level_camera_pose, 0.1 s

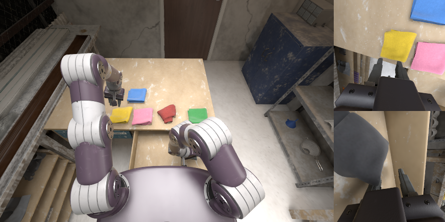R 204 921 283, 73 68 0, 68 -73 1, 46. L -301 660 514, -26 96 6, 96 26 1, 35. Base. Head 0 55. Camera 1649, 0 82 57, 100 0 0
R551730321573568500568427501046 L425665379474596506596526501035 B500500500 E500500

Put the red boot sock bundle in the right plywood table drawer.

R551730318573568500568427501046 E499500
